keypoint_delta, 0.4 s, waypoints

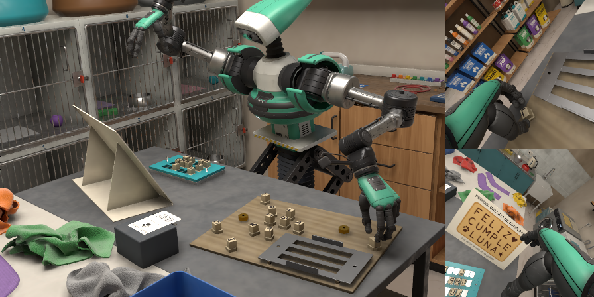R -255 242 1794, 0 100 0, -83 0 -56, 96, tips 15 -12 123, 21 106 124, 4 106 125, -13 107 122, -28 104 102. L 325 616 1152, 0 100 0, -37 0 93, 30, tips 15 -24 124, 23 -69 125, 6 -69 125, -10 -40 66, -21 -40 59. Base. Camera 667, -2 32 95, 100 6 0

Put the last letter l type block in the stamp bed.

R500500500 L501514500506500484494500514t500492500i500507499m500506500r500500500l500500499 B500500500
